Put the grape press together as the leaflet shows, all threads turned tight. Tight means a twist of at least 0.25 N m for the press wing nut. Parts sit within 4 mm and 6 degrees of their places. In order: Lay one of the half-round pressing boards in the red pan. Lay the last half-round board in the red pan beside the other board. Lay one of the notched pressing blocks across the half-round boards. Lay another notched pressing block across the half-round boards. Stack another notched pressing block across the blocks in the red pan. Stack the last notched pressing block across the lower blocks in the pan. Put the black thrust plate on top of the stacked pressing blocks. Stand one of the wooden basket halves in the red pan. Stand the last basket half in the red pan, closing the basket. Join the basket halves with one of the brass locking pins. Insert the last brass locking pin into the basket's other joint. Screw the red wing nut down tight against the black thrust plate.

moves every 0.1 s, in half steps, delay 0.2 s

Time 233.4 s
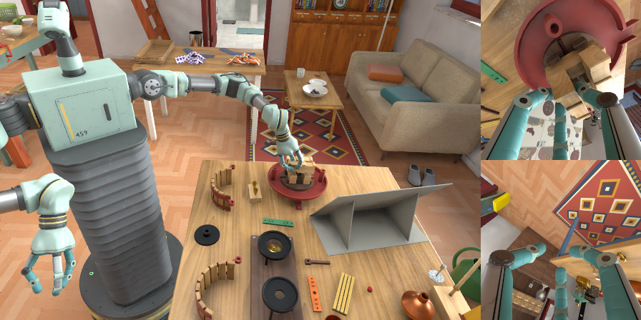C537 R392679348504580440598509518040t500466646i520511647m477514646e331615348 L563692494538592500502499600023t500531652i512493647m488493647e497629549

L497508497505496497500
L497520495510492494500
L497528493
L497524495
L498514500503498497500
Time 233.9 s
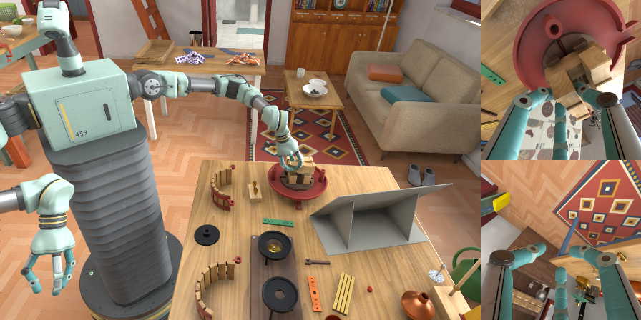C537 R392679348504580440598509518040t500466646i520511647m477514646e331615348 L563693494539592503500497600023t500531652i512493647m488493647e497631548

L496506501
hold
hold
hold
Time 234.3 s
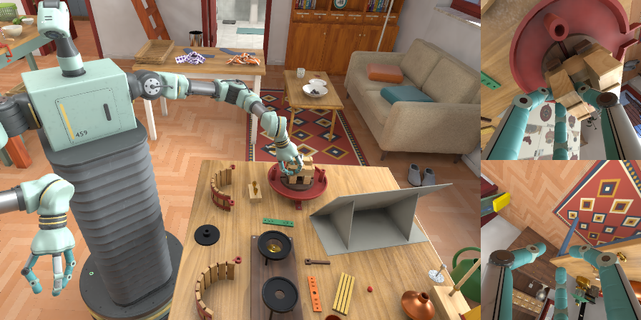C537 R392679348504580440598509518040t500466646i520511647m477514646e331615348 L563697493541591506498494600023t500531652i512493647m488493647e497635546

hold
Lt500502499i506496500m494497499
Lt500507497i506497499
Li506497499m494497499
Lt500507497i507497499m494497499
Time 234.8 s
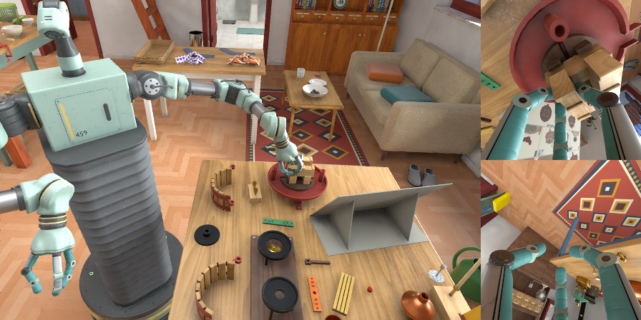C537 R392679348504580440598509518040t500466646i520511647m477514646e331615348 L563697493541591506498494600027t500533652i513492647m487492646e497635546

Lt500507499i504498501m493496501
Lt500501499i502499501
Lt500496499i500500501m497498501
Lt500494498
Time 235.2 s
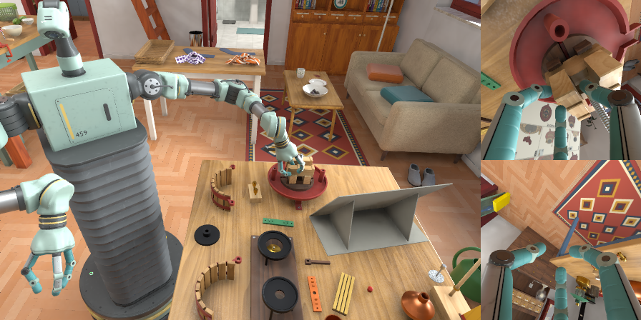C537 R392679348504580440598509518040t500466646i520511647m477514646e332615348 L563697493541591506498494600043t500541649i520489646m479488646e497635546

Lt500495499
Lt500497499
hold
hold
L500474502t500497500i508495500m495497500
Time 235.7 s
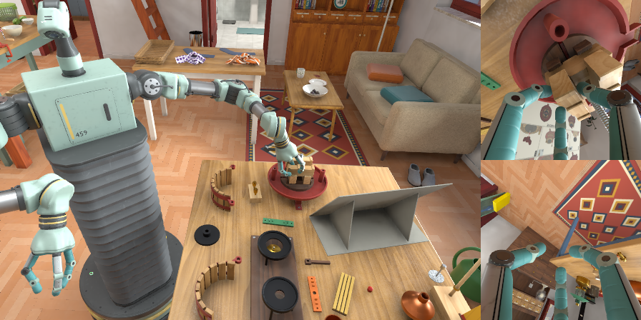C537 R392679348504580440598509518040t500466646i520511647m477514646e332615348 L563697493541591506498494600040t500535647i520489647m478487647e497635546

L500450502
L493424496500500502500t500498500
L476414486m498499500
L447424465500502508500
L418444446501504513500
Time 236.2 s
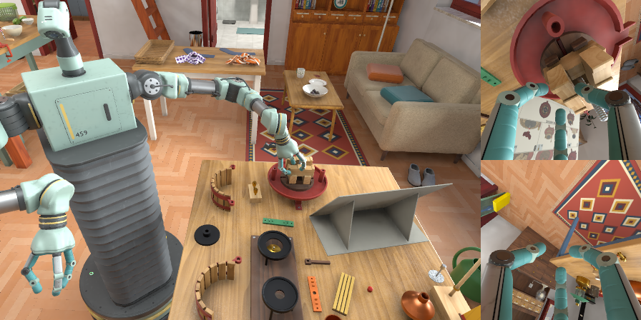C537 R392679348504580440598509518040t500466646i520511647m477514646e332615348 L563692493541591506498494600047t500532647i527485647m473484647e498632547

L395468432500506516500
L384486424500508516500
L379500421500508518500
L377510420500508518500
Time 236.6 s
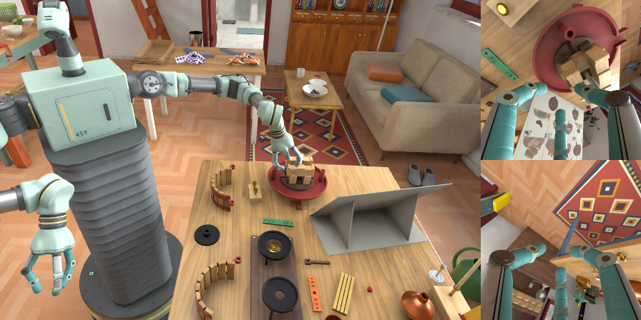C537 R391679348504580440598509518040t500466646i520511647m477514646e331615348 L554682487536593506500494600048t500532647i528484647m473484647e499629546

L377518420500508518500
L377522420500508518500
L379528419500508518500e508554428
L379532419500506518500e507554424
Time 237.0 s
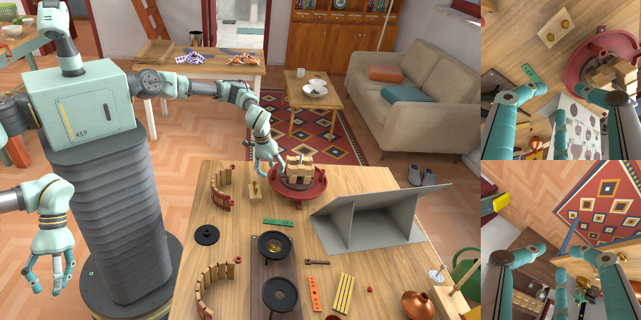C537 R392679348504580440598509518040t500466646i520511647m477514646e332615348 L535684474527596504505494600048t500532647i528484647m473484647e501634539

L381538421500506516500e504556421
L380540423498506516500e501554418
L382546423498508516500e497554417
L384550424498508516500e491560416
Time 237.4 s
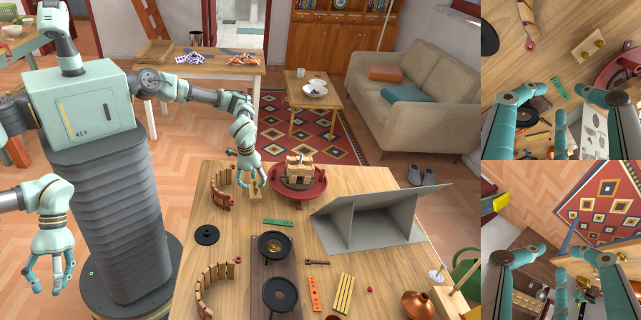C537 R392679348504580440598509518040t500466646i520511647m477514646e332615348 L517689461518598503509495600048t500532647i528484647m473484647e502641529

L386556424498508516500e483564416
L388562427498506516500e474570416
L393570430498506516500e465576422
L400578436499506514500e457580428
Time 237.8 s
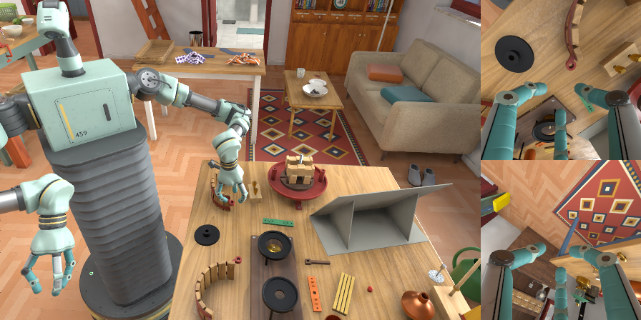C537 R391679348504580440598509518040t500466646i520511647m477514646e332615348 L499697449510599502513497599048t500532647i528484647m473484647e502650517

L414580445498504510500e452580442
L430576455498504508500e449574453
L448564469
L466552480
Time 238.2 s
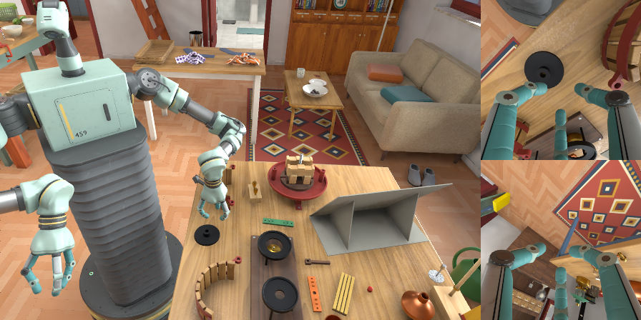C537 R391679348504580440598509518040t500466646i520511647m477514646e332615348 L484708438502600501516498599048t500532647i528484647m473484647e496661506

L480532489
hold
hold
hold
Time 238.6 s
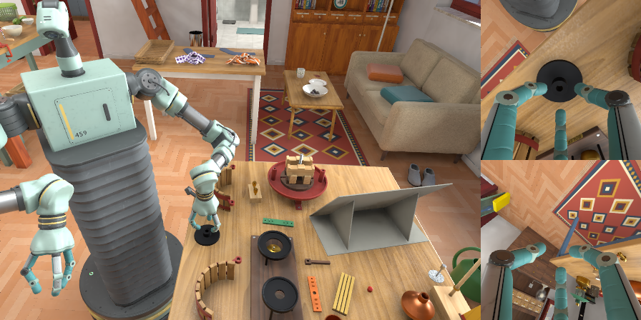C537 R391679348504580440598509518040t500466646i520511647m477514646e332615348 L477718434500600501517499599048t500532647i528484647m473484647e490669502

hold
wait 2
L500518502
L501538502
L501550502
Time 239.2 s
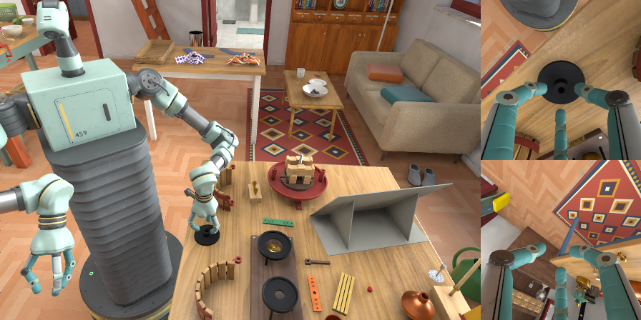C537 R391679348504580440598509518040t500466646i520511647m477514646e332615348 L477719433500600501517499599048t500532647i528484647m473484647e490670502

L501548502498498500500
L500532502
hold
hold
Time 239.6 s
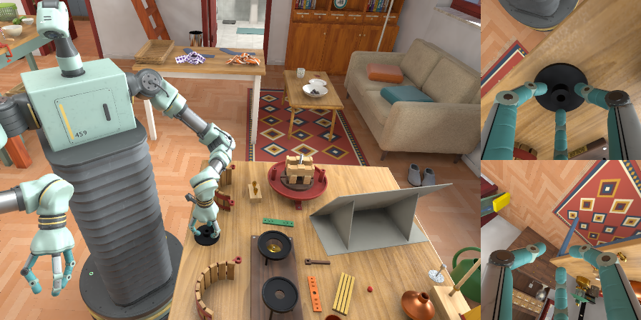C537 R391679348504580440598509518040t500466646i520511647m477514646e332615348 L477726434500600500517500599048t500532647i528484647m473484647e487673503

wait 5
L500500500
hold
Li499500500
L500498502i499500500
hold
hold
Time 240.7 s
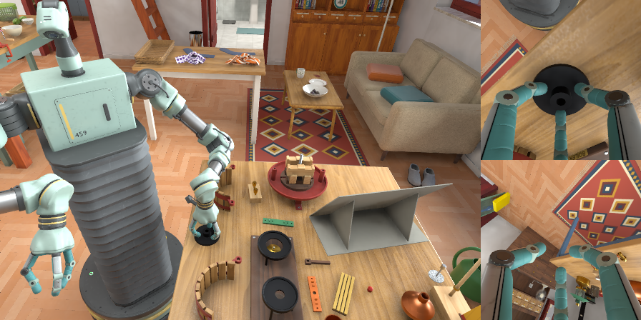C537 R391679348504580440598509518040t500466646i520511647m477514646e332615348 L477727433500600500516500599048t500532647i528484647m473484647e485675503

Lt500495500i496502500m504503500
Lt500494500i495502500m505503500
Lt500494500i495502500
Lt500494500i495503500m505503500
Lt500494500i495503500m505503500
Lt500494500m505503500
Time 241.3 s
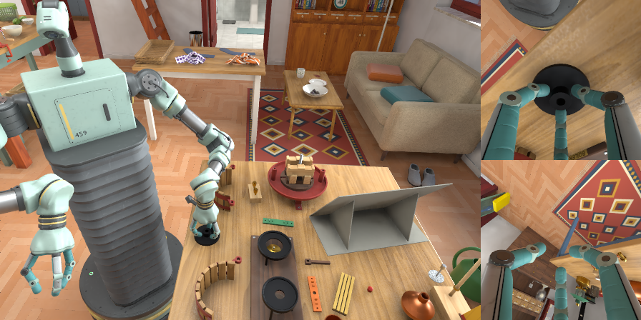C537 R391679348504580440598509518040t500466646i520511647m477514646e332615348 L477727433500600500516500599037t500526647i523486647m477487647e485675503

Lt500497500i495503500m505503500
Li499501499m501501499
Lt500489495i487508493m513508493
Lt500479489i475514485m524514484
Lt500472484i468518477m532518477
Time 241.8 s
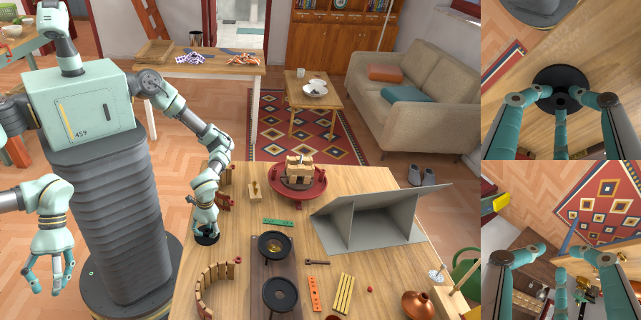C537 R391679348504580440598509518040t500466646i520511647m477514646e332615348 L477727434500600500516500599029t500522647i520488647m481489647e485675503

Lt500474485
Li469518478m530518478
hold
hold
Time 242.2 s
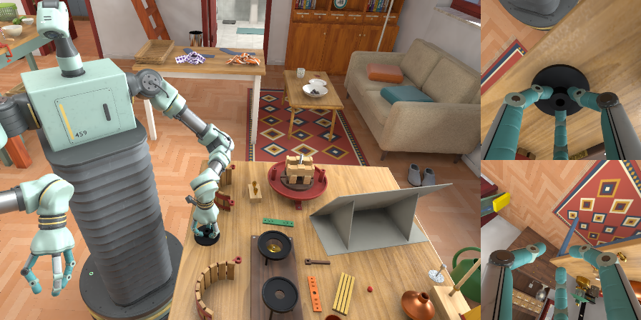C537 R391679348504580440598509518040t500466646i520511647m477514646e332615348 L477728434500600500516500599025t500519646i518489646m483490646e485675503

L501472502
L509446504e524474493
L530414511500492500500e543450500
L551392520500484500500e558430507
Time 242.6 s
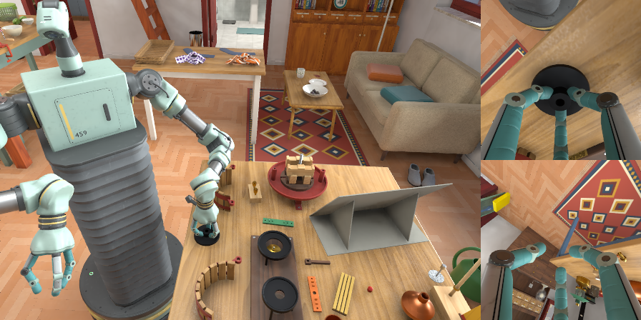C537 R391679348504580440598509518040t500466646i520511647m477514646e332615348 L477727434500600500516500599025t500519646i518489646m482490646e485675503

L571384531500476500500
L585386540500470500500
L592396548500466500500
L597406551500464500500
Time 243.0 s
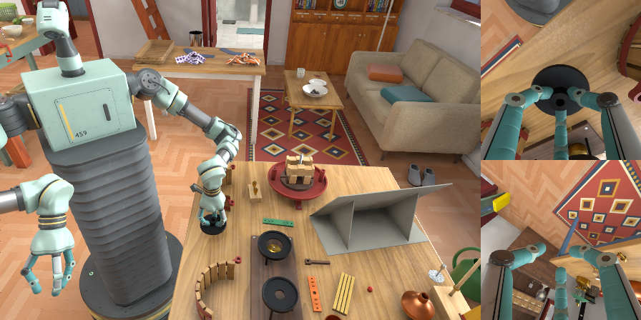C537 R391679348504580440598509518040t500466646i520511647m477514646e332615348 L485712436500600500508500600025t500519646i518489646m482490646e493666505

L602412556500462500500e535426551
L609418560500462498500
L612420565500460498500
L615424570500458498500
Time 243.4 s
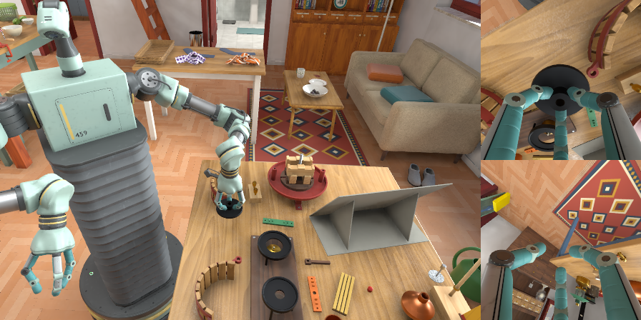C537 R392679348504580440598509518040t500466646i520511647m477514646e332615348 L500698444500600500489500599025t500519646i518489646m482490646e501652513

L617428572500458500500
L618434575500456500500i470519478m531517478
L618438577500456498500e506454538
L617442579500456498500
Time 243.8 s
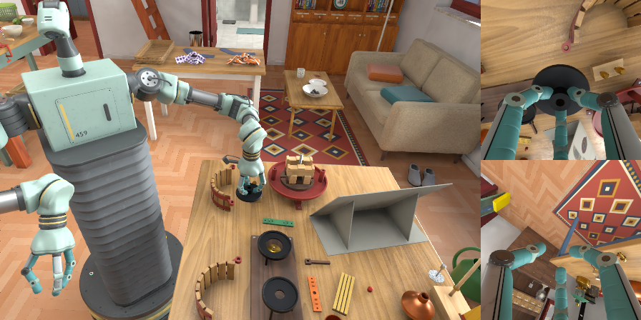C537 R392679348504580440598509518040t500466646i520511647m477514646e332615348 L518687455500600500468500595025t500519646i518489646m482490646e504641522

L616444582500456498500
L616448584500456498500
L615454588500456498500
L615458590500456498500
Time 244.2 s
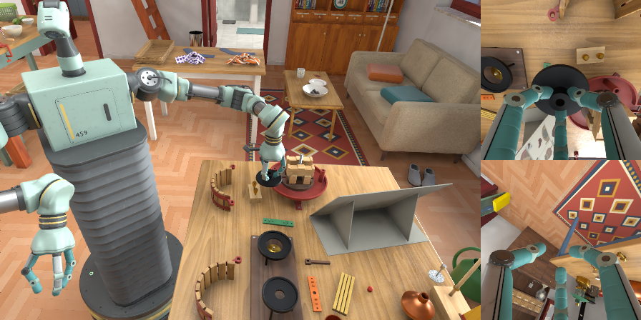C537 R392679348504580440598509518040t500466646i520511647m477514646e332615348 L537679467500600500447500585025t500519646i518489646m483490646e505634528

L611464596500456498500
L607470597499458498500
L597478596499460498500
L585488594500464498500
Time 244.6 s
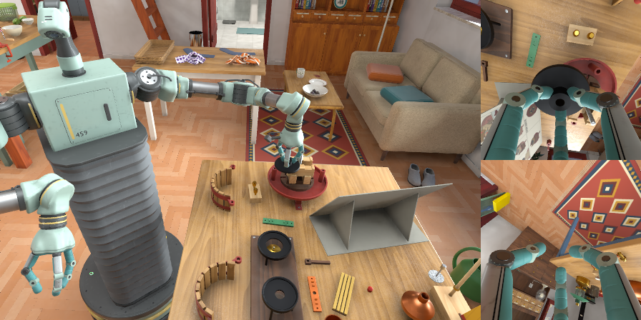C537 R392679348504580440598509518040t500466646i520511647m477514646e331615348 L555674481501600501428500570025t500519646i518489646m483490646e505629530

L568498590500470498500
L550508584500476498500
L530514573
L515514559
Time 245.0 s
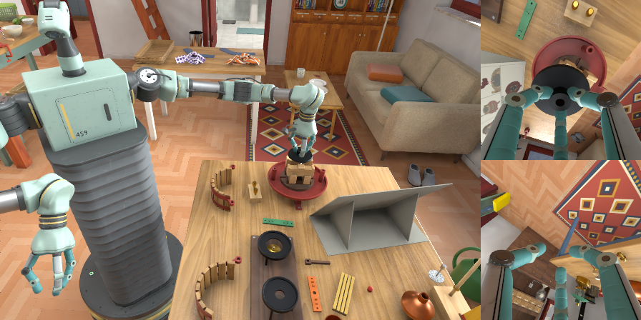C537 R392679348504580440598509518040t500466646i520511647m477514646e331615348 L568673496501600500417500555025t500519646i518489646m483490646e506627529

L504510538500496498500e497510503
hold
Lt500475486i471520478
hold
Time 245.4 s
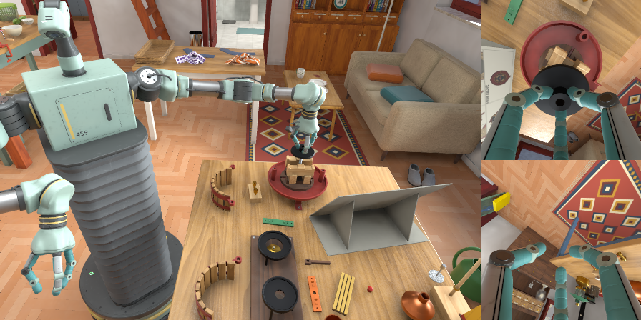C537 R392679348504580440598509518040t500466646i520511647m477514646e331615348 L572676504501600500414501551025t500519646i518489646m483490646e506627531

hold
hold
hold
hold
L494492501
